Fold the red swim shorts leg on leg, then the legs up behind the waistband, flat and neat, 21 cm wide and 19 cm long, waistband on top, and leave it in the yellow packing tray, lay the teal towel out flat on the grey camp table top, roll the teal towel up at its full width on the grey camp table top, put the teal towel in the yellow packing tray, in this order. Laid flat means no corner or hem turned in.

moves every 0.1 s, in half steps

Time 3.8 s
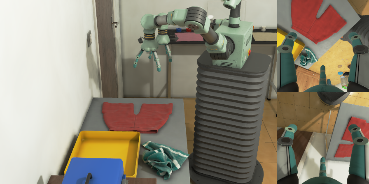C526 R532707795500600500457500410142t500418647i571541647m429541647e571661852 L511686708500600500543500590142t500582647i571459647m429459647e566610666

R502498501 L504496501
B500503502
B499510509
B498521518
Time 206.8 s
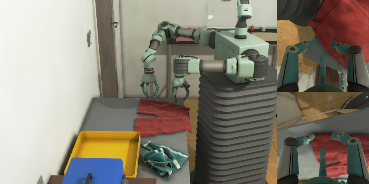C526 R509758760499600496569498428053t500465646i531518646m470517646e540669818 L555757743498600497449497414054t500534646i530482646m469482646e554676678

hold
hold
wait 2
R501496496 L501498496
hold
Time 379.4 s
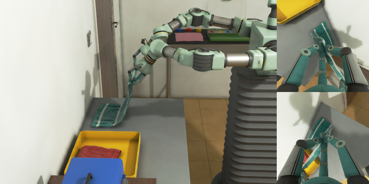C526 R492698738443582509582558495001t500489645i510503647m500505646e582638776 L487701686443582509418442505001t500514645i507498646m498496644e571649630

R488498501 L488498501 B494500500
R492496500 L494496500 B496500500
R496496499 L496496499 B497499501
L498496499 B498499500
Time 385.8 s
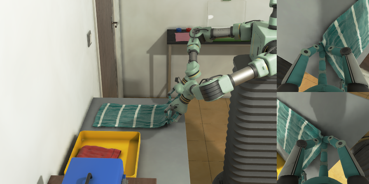C526 R545762737450586507586550487001t500489645i510503647m500505646e589672790 L537762684450586508414450512001t500513645i507498646m498496644e580681617

R519520501e494504487 L518520497e491488519
R513514501e494496485 L514514498e492490515
hold
R504502501
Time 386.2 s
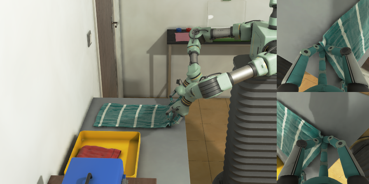C526 R547765737450586507586550487001t500489645i510503647m500505646e588672788 L539764684450586508414450512001t500513645i507498646m498496644e579678619

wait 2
Rt500523485i467484471m526481473 Lt500478486i469516472m524517476
Rt500508494i484494487m508492489 Lt500492495i487506488m507507491
Rt500489500i507507497m484505499 Lt500509501i510492499m485494501
Rt500482501i515511499m475511501 Lt500516502i518488500m477489502
Rt500480502i518513500m472512502 Lt500518502i520486501m474488503
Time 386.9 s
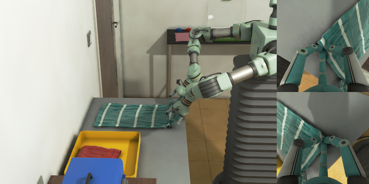C526 R547765737450586507586550487015t500481645i513507644m490508644e588672788 L539764684450587508414450512016t500520645i513493645m489493644e579678619

Rt500488501i514509502m482508502 Lt500511502i514491502m484492503
Rt500497501i505503501m493502501 Lt500503501i506496501m494497501
Lt500499500i501500500
Rm501499501
Rt500501500 Lm501500500
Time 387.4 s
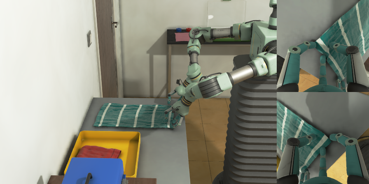C526 R547765737450586507586550487043t500470647i526515646m474515647e588672788 L539764684450587508414450513043t500529646i526485646m474485647e579678619

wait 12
R504490499 L504490501
R508482500 L508482500
R510470499 L511470501
R512462499 L513462501
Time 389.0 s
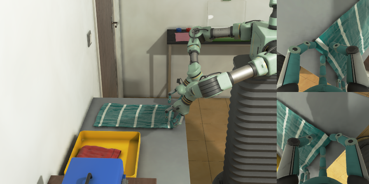C526 R548762737450586507586550487043t500470647i526515646m474515647e588670788 L540762684450587508414450513043t500529646i526485646m474485647e579677619

R510458499501500496500 L511458501499500496500
R508458500500500492500 L508460500497500490500
R504460499498500484500 L504460501498500484500
R501464498496500478500 L501462502496500478500
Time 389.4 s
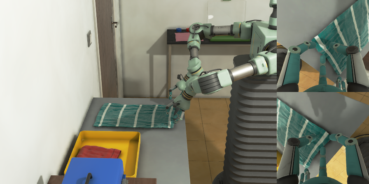C526 R549756737454589507588546487043t500470647i526515646m474515647e588664790 L542756684454589507412454513043t500529646i526485646m474485647e578672618

R499464496496500476500 L499464504496500476500
R499466496497500474500e494462493 L500466506495500474500
R498466494497500474500e494466491 L500466506497500474500e489466522
R498468492497500474500 L500468508497500474500e490470523
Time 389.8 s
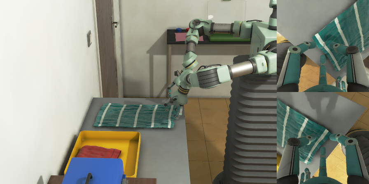C526 R549751736466594505593534487043t500471647i526515646m474515647e587658790 L541751685466594504407466514043t500529646i526485646m474485647e576666620

R495468489495500474500 L498466509497500474500
R495474489495500474500 L497474511495500474500
R495478489497500474500 L497478513495500474500
R493478489497500474500 L495480514496500476500
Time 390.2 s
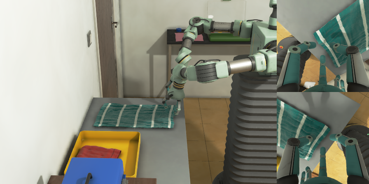C526 R548746734483599502598517486043t500471647i526515646m474515647e586655788 L541746686484599502402484515043t500529646i526485646m474485647e575661624

R492482488498500476500 L497482513498498476500
R492486488496500478500 L497486513498498478500
R495490489498500484500 L499490511497500482500
R496492493497500488500 L500494508499500488500
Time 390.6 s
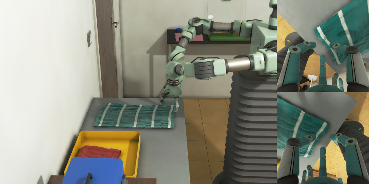C526 R547744732497600501599503486043t500471647i526515646m474515647e585654784 L540744689497600500401497514043t500529646i526485646m474485647e573660630

L502496506
R501496498
hold
hold
hold
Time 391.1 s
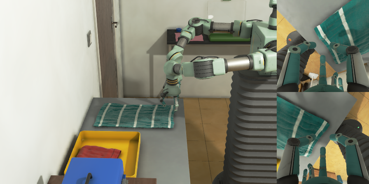C526 R546743731500600500599500486043t500471647i526515646m474515647e585655783 L540744690500600500401500514043t500529646i526485646m474485647e573660632

hold
hold
L501498498
hold
hold
L501498498
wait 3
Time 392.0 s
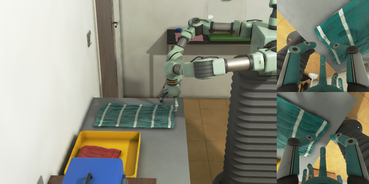C526 R546743731500600500599500486043t500471647i526515646m474515647e585655783 L540744689500600500401500514043t500529646i526485646m474485647e573660631

R503504497 L504502501
R503510495 L506508500
R506522490 L509520502
R505530486502500499500 L509528502
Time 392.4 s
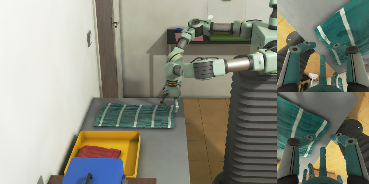C526 R547746730500600500599500486043t500471647i526515646m474515647e584656783 L541746689500600500401500514043t500529646i526485646m474485647e573661631

R506538484 L509536502
R504540484 L509540502
R507544486 L508544500
R504544491 L506544500
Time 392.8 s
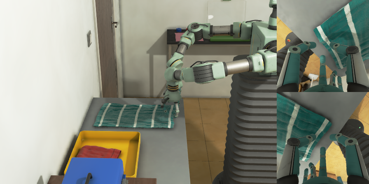C526 R547754728500600501599500486043t500471647i526515646m474515647e583661779 L542754689500600500401500514043t500529646i526485646m474485647e574666632

R504546493 L506544500
R503544497 L504542501
R504544499 L504542501
R502538499 L502538499
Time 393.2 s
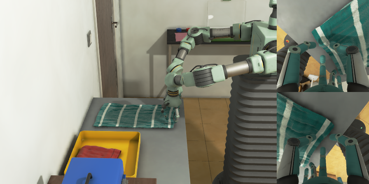C526 R547762727500600501599500486043t500471647i526515646m474515647e583667777 L542762690500600500401500514043t500529646i526485646m474485647e574672634

R502532499 L504532499
R502522499 L502522499
hold
hold
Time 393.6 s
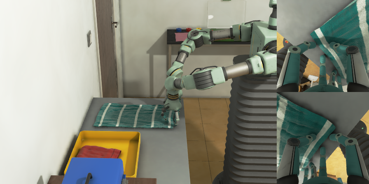C526 R547766727500600501599500486043t500471647i526515646m474515647e584671775 L542766690500600500401500514043t500529646i526485646m474485647e575675635

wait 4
L502496501
hold
hold
R502498501 L504498499
R502502501 L504500499
R504504501 L504504499
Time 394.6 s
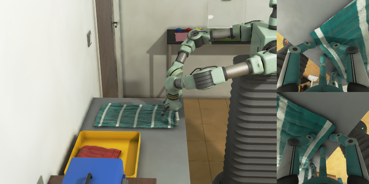C526 R547766727500600501599500486043t500471647i526515646m474515647e584671776 L542766690500600500401500514043t500529646i526485646m474485647e575675635

R504506499 L502504499
R504504499 L502506499
R504504501 L502506499
R504504501
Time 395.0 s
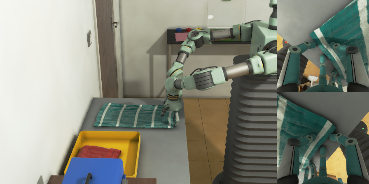C526 R547767727499600501599501486043t500471646i526515646m474515647e584672775 L542767690500600500401500514043t500529646i526485646m474485647e575676636

hold
L504504501t500501501
Rt500499500
Lt500502501
hold
Rt500499501
L504504499t500503501
hold
Lt500503502
Rt500504500i496498500m505497499 Lt500497501i496502500m504503500
hold
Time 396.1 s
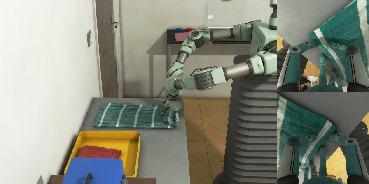C526 R547767727499600501599501486043t500471646i526515646m475515647e584672775 L542767690499600500401499514042t500528646i526485646m474485647e575676636

Rt500505500i496498500m505497500 Lt500495500m504503500
Rt500504500i496498500m504498500 Lt500495500i496502500m504502500
R506504500t500504500i496498500m504498500 Lt500495500i496502500m504502500
Rt500504500i496498500m504497500 Lt500496500m504502500
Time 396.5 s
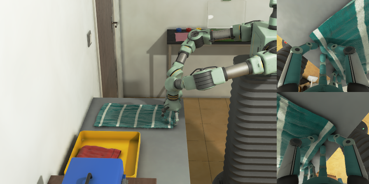C526 R547767727499600500599501486031t500476646i521512646m480512647e584672775 L541767690499600500401499514032t500523646i521488646m479488647e575676636

Ri496498500m504498500 Lt500496500i496502500m504503500
Rt500503501i496497500m504498500 Lt500496500i496502500m504503500
Rt500503501i496497500m504498500 Lt500496501m505503500
Rt500503501i496497500m504497500 Lt500496501i496502501m505502500
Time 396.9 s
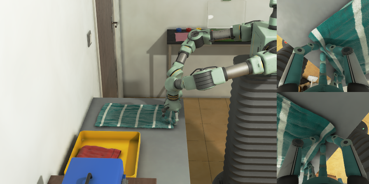C526 R547767727499600500599501486021t500481646i516509647m485509647e584672775 L542767690499600500401499514020t500518646i517490646m484491647e575676636

Rt500504500i496498500m504497500 Lt500496501m505502500
Rt500504500i496498500m504497500 Lt500496500i496503500m505503500
Rt500504500i496498500m505498500 Lt500495500i495503499m505503499
Rt500504501i496497500m505497500 L506504498t500496500i494503499m505503499
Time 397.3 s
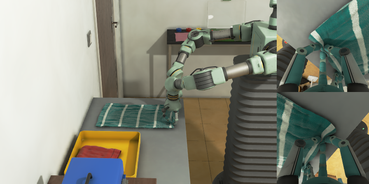C526 R547767727499600500599501486011t500486646i512507647m489506647e584672775 L542767690499600500401499514010t500512646i513493647m489494647e575676636

Rt500503501i496497500m505497500 Lt500501500m505503499
Rt500498500i495497499m506496499 Li495503499m505503499
Ri494497499m507496498 Li495504499m506504499
R504506501t500498500i493497499m504498498 Li495504499m506504499
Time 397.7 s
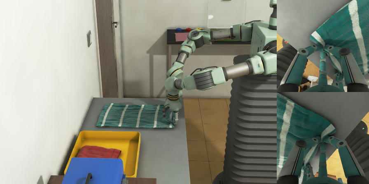C526 R547767727500600500599501486008t500486646i510505648m491504648e584672775 L542767690499600500401499514008t500513646i511494647m491495648e575676636

L504504499i498501499m507504499
R502504501i492497498 Lt500495498i491505495m510505495
Rt500510496i483491490m518491490 Lt500483491i477513484m523512483
Rt500520489i471484477m530484477 Lt500473484i466519471m533518469
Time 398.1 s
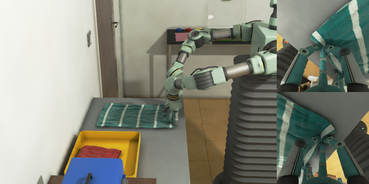C526 R547767727500600501599500486006t500486646i508503648m490504648e584672775 L542767690500600500401500514005t500513646i510495647m493497648e575676636

Rt500528482i463480464m539479464 Lt500472482i464520467m536520465
Rt500527482
R504504501 Lt500473482
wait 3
L504506499
hold
hold
L503504497
R504506501
hold
R504504501
hold
hold
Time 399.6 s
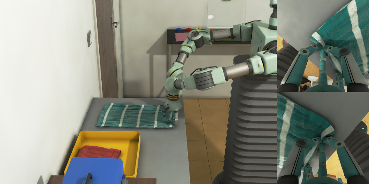C526 R547767727500600500599500486003t500488645i507502647m492503647e584672775 L542767690500600500401500514004t500512646i509495647m493496647e575676636

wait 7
R502500501 L503500497
R501496502 L501496498
R498486501499500498500 L498486499
R494476502 L494476500
R490468501 L490468501
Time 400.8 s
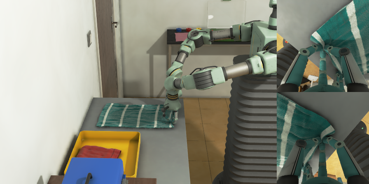C526 R546766727501600500599499486003t500488645i507502647m492503647e584671775 L541766690500600500401500514004t500512646i509495647m493496648e575675636

R488466501500498500500 L488466501
R486468502 L486468502499500498500
R485470500 L484470502
R482472501 L480472501
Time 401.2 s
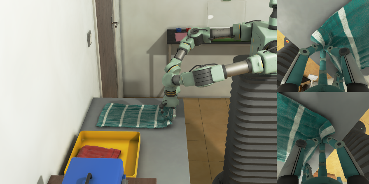C526 R544760727501600500599499487003t500488645i507502647m492503647e583668775 L538760690501600500401501514004t500512646i509495647m493496648e574672637

R478472502 L478474502
R474476503 L476476502
R474478503 L473476501
R474480503 L473478501
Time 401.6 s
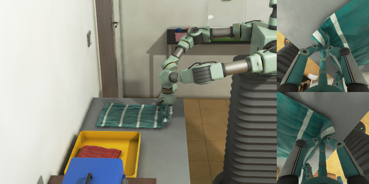C526 R539756728501600500599499487003t500488645i507502647m492503647e582666773 L534756691501600500401501514004t500512646i509495647m493496648e573670639

R476482502 L475482500
R480486501 L480486501499500502500
R484490500 L485490500
hold
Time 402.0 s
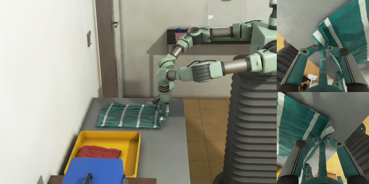C526 R535754728501600500599499487003t500488645i507502647m492503647e582665771 L529754691500600499401501514004t500512646i509495647m493496648e573669642

L498496501
hold
hold
L504498499
hold
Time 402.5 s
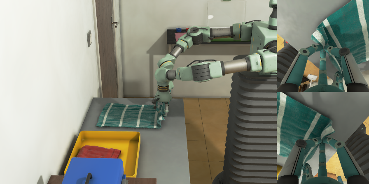C526 R534754728501600500599499487003t500488645i507502647m492503647e582665771 L529754691500600499401500514004t500512646i509495647m493496648e573669642

hold
hold
L504498499
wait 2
R502496501
L504496499
R502494501e499506496 Le499508504
Re499510498 Le499510502
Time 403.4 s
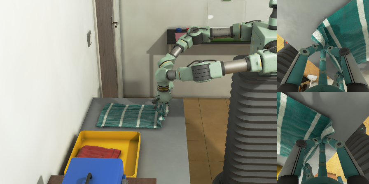C526 R534754728501600500599499487003t500488645i507502647m492503647e582665771 L529754691500600499401500514004t500512646i509495647m493496648e573669642

Re498514501 L504496499e498514501
Re498514501 Le498514499
Re498516501 Le498516499
Re499518502 Le498518499
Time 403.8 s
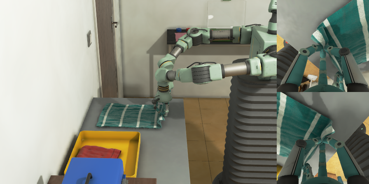C526 R534754728501600500599499487003t500488645i507502647m492503647e582667772 L529754691500600499401500514004t500512646i509495647m493496648e573671641

Re499518502 Le498518499
Re501520502 Le498520499
Re500520500 Le498520501
Re500522500 Le498520499
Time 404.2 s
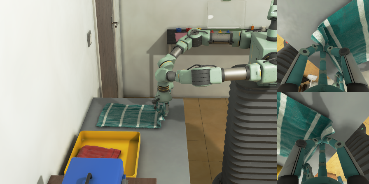C526 R534754728501600500599499487003t500488645i507502647m492503647e582669774 L529754691500600499401500514004t500512646i509495647m493496648e572673639

Re500524500 Le498524501
Re502522499 Le501524502
Re502522499 Le501524502
Re501522498 Le501522504
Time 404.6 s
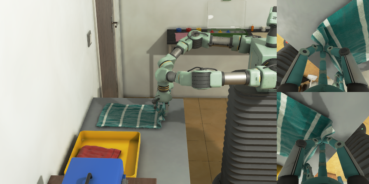C526 R534754728501600500599499487003t500488645i507502647m492503647e582672775 L529754691500600499401500514004t500512646i509495647m493496648e572676638

Re501522498 Le501522504
Re501520496 Le501518504
R504498499e501518496 L502498499e501516504
Re501516496 Le502516506
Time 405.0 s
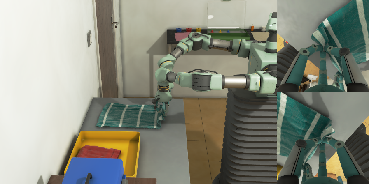C526 R534754728501600500599499487003t500488645i507502647m492503647e583675775 L529754691500600499401500514004t500512646i509495647m493496648e573679637

hold
Re498514494 Le500512506
Re498510494 Le500510506
hold
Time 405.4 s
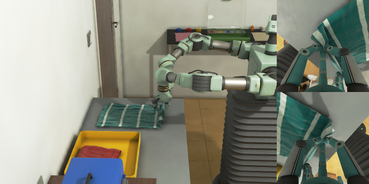C526 R534754728501600500599499487003t500488645i507502647m492503647e583676775 L529754691500600499401500514004t500512646i509495647m493496648e573680637

hold
R502498499
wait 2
R498500501 L500500500
R492498502 L494500500
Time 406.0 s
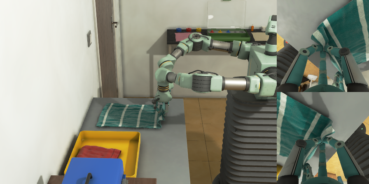C526 R534754728501600500599499487003t500488645i507502647m492503647e583677775 L529754691500600499401500514004t500512646i509495647m493496648e573681637

R484498502 L486498502
R478498502 L478498502502500499500
R473500501 L474498503
R471502502499502502500 L472500503
